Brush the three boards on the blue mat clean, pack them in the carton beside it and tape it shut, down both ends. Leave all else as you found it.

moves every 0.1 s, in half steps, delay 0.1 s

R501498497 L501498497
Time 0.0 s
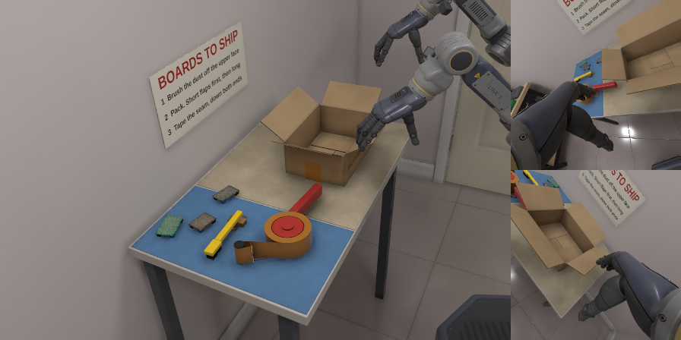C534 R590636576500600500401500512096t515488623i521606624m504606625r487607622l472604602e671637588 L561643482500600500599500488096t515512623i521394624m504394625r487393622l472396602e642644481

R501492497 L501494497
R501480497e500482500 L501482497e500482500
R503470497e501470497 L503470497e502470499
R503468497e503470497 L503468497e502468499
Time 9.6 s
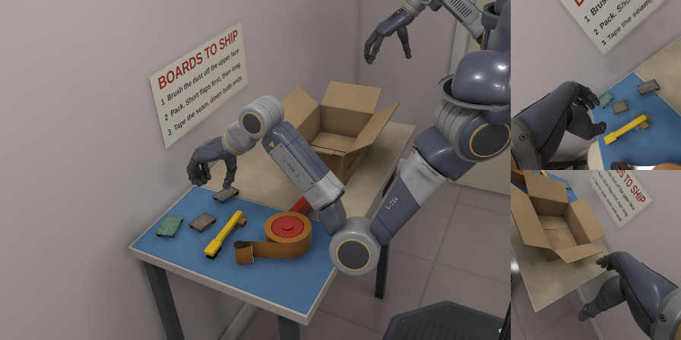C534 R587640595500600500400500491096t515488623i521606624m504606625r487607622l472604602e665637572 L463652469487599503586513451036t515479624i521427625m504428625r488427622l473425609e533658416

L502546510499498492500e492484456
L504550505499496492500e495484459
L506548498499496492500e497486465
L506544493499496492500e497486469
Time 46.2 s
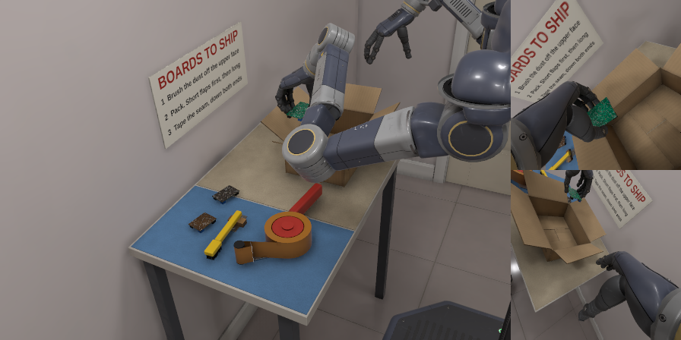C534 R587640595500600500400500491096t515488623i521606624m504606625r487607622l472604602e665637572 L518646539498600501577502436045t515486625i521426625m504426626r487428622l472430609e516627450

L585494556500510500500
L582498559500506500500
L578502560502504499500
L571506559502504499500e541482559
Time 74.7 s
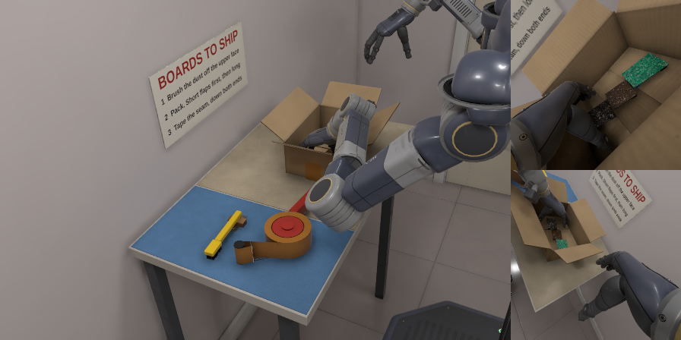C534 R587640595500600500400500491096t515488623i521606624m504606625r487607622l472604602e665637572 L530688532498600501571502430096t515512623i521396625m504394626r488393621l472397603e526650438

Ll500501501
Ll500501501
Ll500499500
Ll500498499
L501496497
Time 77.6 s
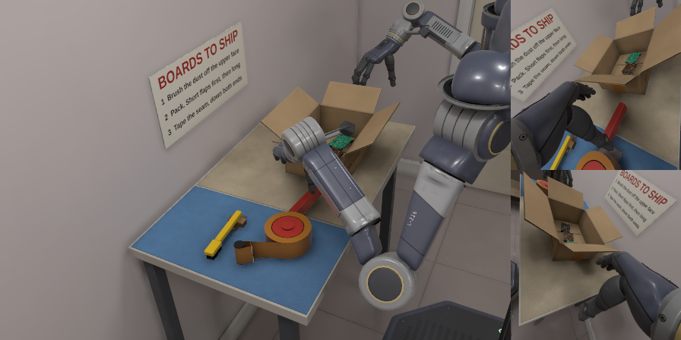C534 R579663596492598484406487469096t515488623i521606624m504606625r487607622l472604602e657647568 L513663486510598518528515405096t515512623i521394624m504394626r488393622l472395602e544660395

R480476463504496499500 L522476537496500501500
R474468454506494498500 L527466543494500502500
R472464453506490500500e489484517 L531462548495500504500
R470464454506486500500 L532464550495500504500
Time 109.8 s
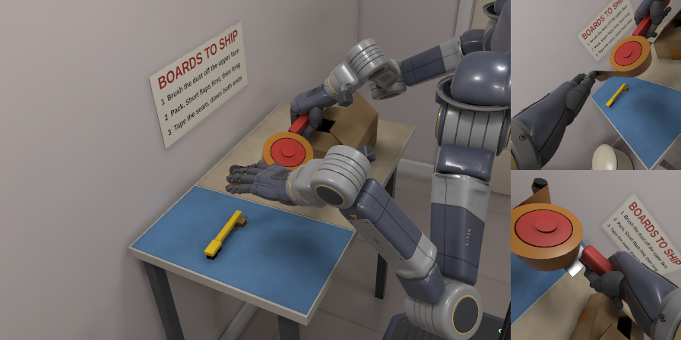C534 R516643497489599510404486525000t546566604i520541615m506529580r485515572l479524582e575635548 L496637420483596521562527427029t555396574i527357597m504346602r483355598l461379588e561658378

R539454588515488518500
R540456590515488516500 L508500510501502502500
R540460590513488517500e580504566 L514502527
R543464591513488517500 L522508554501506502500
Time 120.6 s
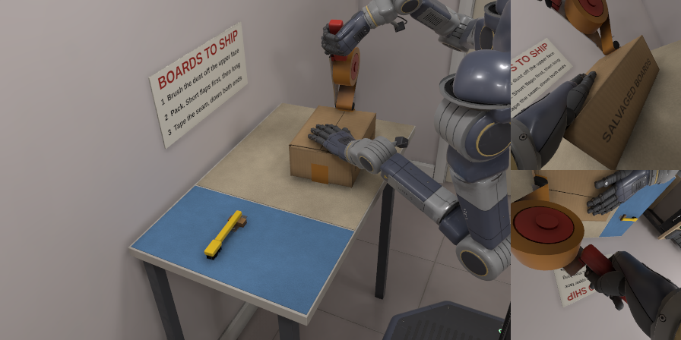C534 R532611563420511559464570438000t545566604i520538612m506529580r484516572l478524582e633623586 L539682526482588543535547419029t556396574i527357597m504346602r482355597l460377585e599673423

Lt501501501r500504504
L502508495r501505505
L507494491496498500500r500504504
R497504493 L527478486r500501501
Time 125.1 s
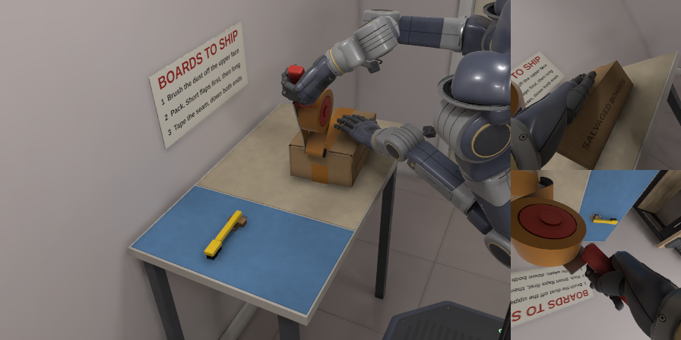C534 R503613503422508562466578447000t544567604i520539613m506528580r485515571l478524582e570603555 L555677528484590541531544416029t555396574i527356597m504346602r482356597l460377585e613669423

R485520454525500486500i500494496r497500493 L465504556503490501500e496494568
R481526449528500483500 L476510539503492501500e499492543
R480528448528500483500 L488518519e498498518
R481526449527498486500 L498526505
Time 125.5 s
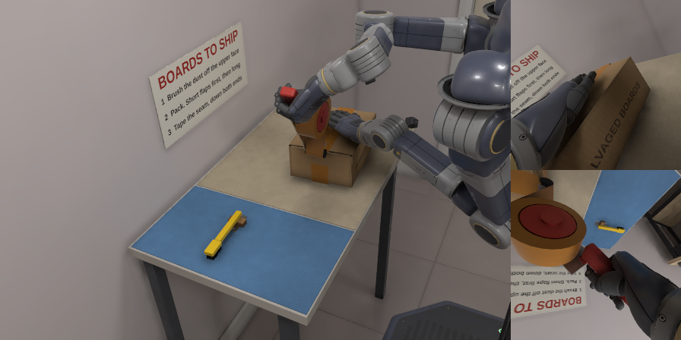C534 R499618493423504563474589463000t544567604i520538612m506528580r485516570l479524582e563600542 L547679539481590540537544418029t555396574i527356597m504346602r482356597l460377585e610668438

R485520461521498488500 L502528499
R491510476514500491500 L502522499
R498506490508500493500 L502518499r500500501
L502518499t501501501r500501502
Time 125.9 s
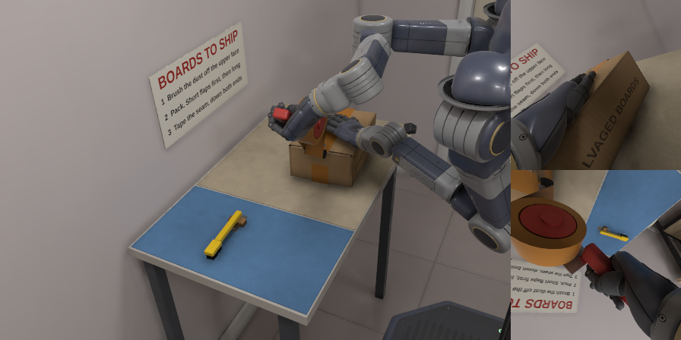C534 R496622485423500563480595475000t544567604i520538612m506528580r485516570l479524582e560599530 L547683539481589542537546419030t555395574i527356596m504346601r482355596l460377585e609669436

Li499501501r500501502
Lm500502502
R502498499 Li499502502r500501501
R500506496505500496500 Lr500501500l501501501
R496518491512500491500
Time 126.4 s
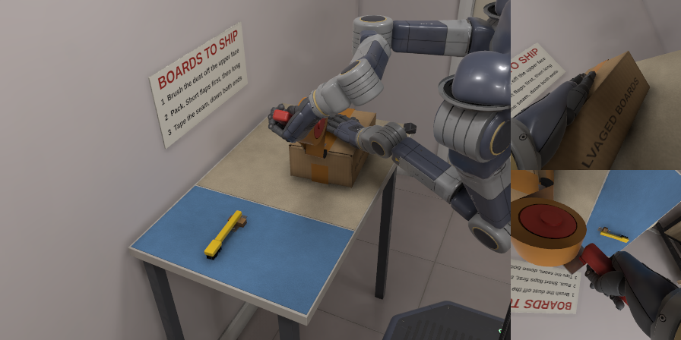C534 R496623485422501563481595475000t544567604i520538612m506528580r485516570l479524582e560600529 L547683540481589542537546419030t555395574i527356596m504346601r482354597l460377585e609669436

R491532482517500487500 Lm500502503r500502502
R488546474522498485500 Lt502502502m500503503
R489552472526498484500 Li500502502r500502503
R489552472525498482500 Li500502503r500502503
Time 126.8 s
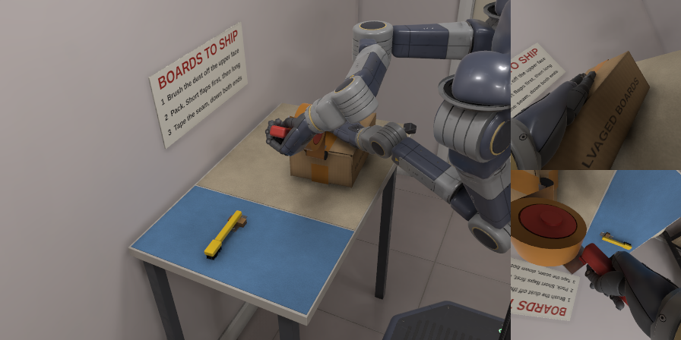C534 R494630482422499563487598486000t544567604i520538612m506528580r485516570l479524582e558602522 L547683540481589542537546419030t555396574i527356596m504346601r482355596l460377585e609669436

R488552473523498483500
R488554473523498483500 Lm499503504
R488552473525498482500 Li499502502
R490550474526498484500
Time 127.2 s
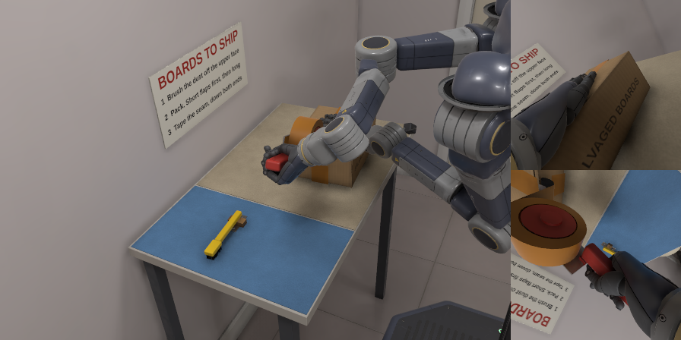C534 R491642475421496562498600504000t544567604i520538612m506528579r485516570l479524582e559607508 L547682540481589542537546419030t555396574i527356597m505346601r482355597l460377585e609669436

R496540484520498486500 Ll500500501
R501526497513498489500
R506512511e499500503
R511504517e496498517 Ll500501500
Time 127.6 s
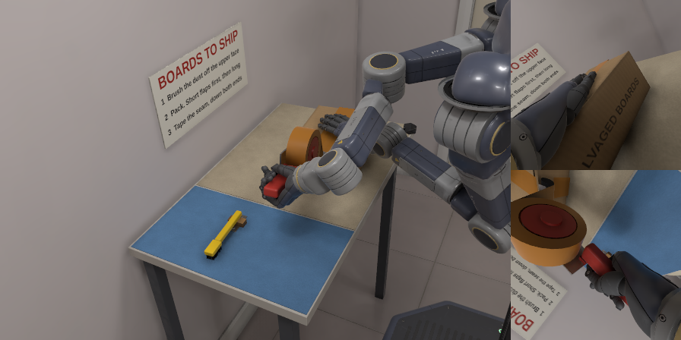C534 R489651472420494560507598518000t544567604i520538612m506528579r485516570l479524582e561612498 L547682540481589542537546420030t555396575i527356597m504346602r482355597l460377585e609669436

R508498516e496496518 Lr500502501l500503503
Ll499500499
R504498509505500496500 Lt502501501i499502502r500502502
hold
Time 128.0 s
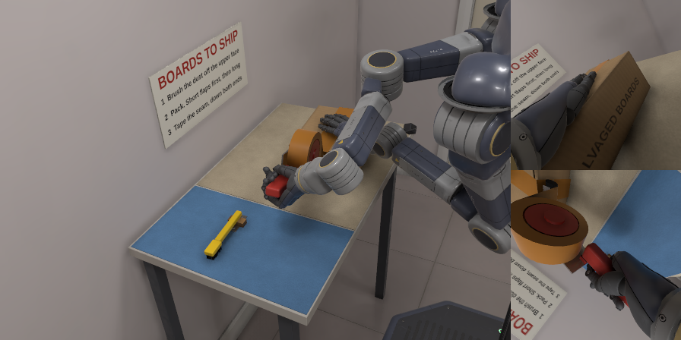C534 R490652473420495560507598517000t544568603i520539612m506528579r485515570l479524582e560611500 L547682539481589542537546419030t555396575i527357597m504347602r482355597l461378587e609669437

Lr500501502l499499497
Lt502501501m500503503r500502502l500499497
R503496507507498495500 Ll500499497
R502496506508498493500 Li500502502l500499497
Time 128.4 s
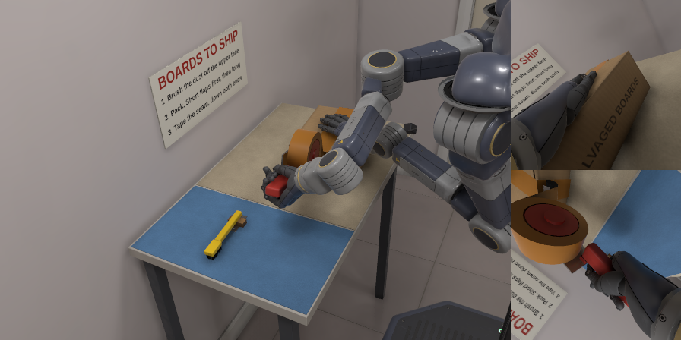C534 R490652473420495560507598517000t544568603i520539612m506528579r485515570l479524582e560611500 L547682540481589542537546419030t557396574i526357597m504347602r482355597l460378586e609669437

R502494506509500490500 Lt503502501l500499496
R501494504509498490500t497509492 Lt501501501r500502503l499498495
R502494506508498493500t495512488
Rt494513486 Lt500501501i500502503r500502503l500500501
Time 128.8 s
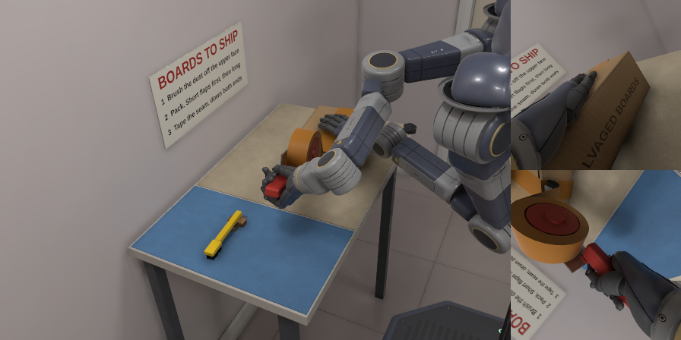C534 R489652472420496560510598520000t543570602i520539613m506528579r485515570l479524582e560611499 L547682540481589542537546419030t557396574i527357597m504347602r482355597l460377583e609669437

R505496507t495512488 Lr500502502l500499501
Lt500501501i500502502l500500502
Ll500501502
R505506507 Lt500501501l500501501
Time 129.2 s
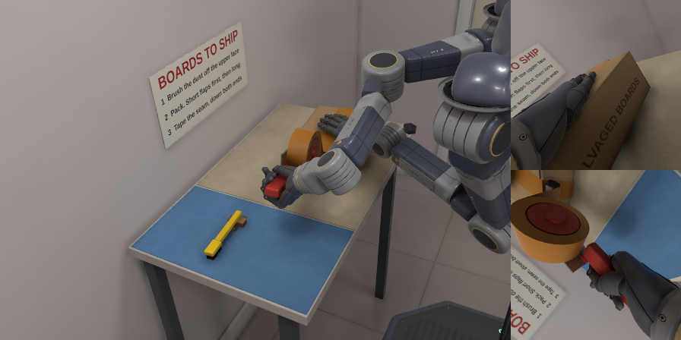C534 R489652473420496560510597520000t541571599i520540613m506529579r485515570l480524582e560611499 L547682539481589542537546420029t555396574i527357597m505347602r483355597l460375583e609669437

R505516507 Lt500500501l501501501
R505524507 Lt502501501i499502503
R503526507 Ll500500499
R503528507
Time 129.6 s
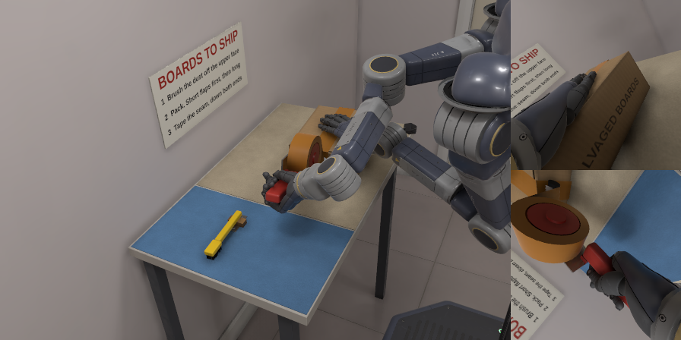C534 R490656472420496560511597520000t541571599i520540613m506529579r485515570l480524582e561613498 L547682539481589542537546420029t555396574i526357597m504347602r482355597l460378586e609669437

R502524506504500499500 Ll500499498
R499508496498500501500 Li500502502l500499498
R493484488491500505500r497500493 Ll500499497
R496448491484500508500 Ll500499497
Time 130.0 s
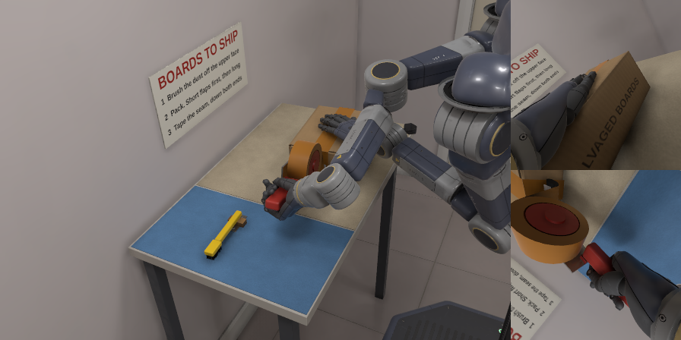C534 R489660472420496560509598518000t541571599i520540613m506529579r485516570l480524582e562616496 L547682540481589542537547420029t556396574i526357597m504347602r482355597l460378586e609669436

R503420501478498510500 L502518499l500499497
R506402511473500512500r496500493e485442568 L504506499l500499497
R509394514471500513500 L507490495l500499496e505494502
R510392515473500512500 L519468482498504501500l500498495e503494490
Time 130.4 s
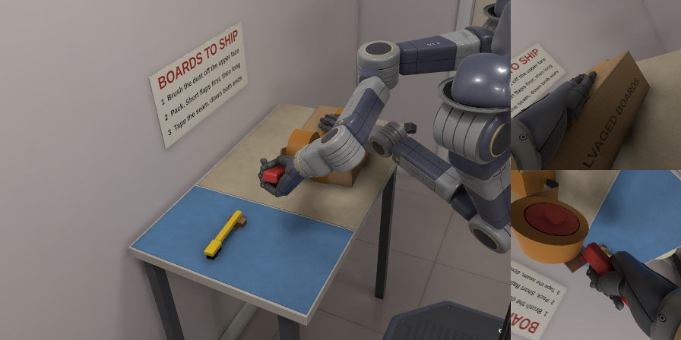C534 R489642472420500560498600498000t541571599i520540613m506529579r486516570l480524582e559608505 L547682539481589541537546419029t556396575i526357597m504347602r482356598l460378586e610670437

R510392515474500512500 L532450465500510500500i500500501r500500501l500499498e501500474
R515398516474502512500 L545462443500514500500t500499499i500499498m500498498r500499499l500500501e511500455
R515406516474506510500 L554484428498518501500i500499498r500499498l500500502e527492434
R513434512474512510500 L559498423498522501500r500498497l500501502e533484423
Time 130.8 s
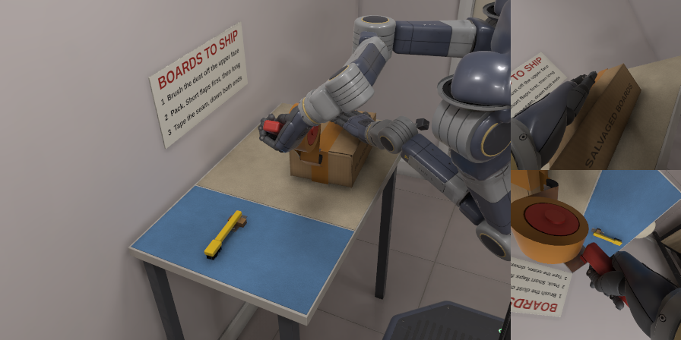C534 R491620476420505560488596476000t541571599i520540613m506529579r486516570l480524582e558596518 L554674530484589543530546416029t556397575i526358598m504348604r482356599l460376584e611669431

R514462508476518509500e500500511 L559502418497524499500i500499499m500499499r500497497e541476423
R515486505477522507500e498512501 L558506414497522499500r500497497e546466423
R516502503476524505500e499512496 L556508415497522499500r500498497e547458420
R515508501476526505500e498510494 L551516415498522501500r500498498e540450419
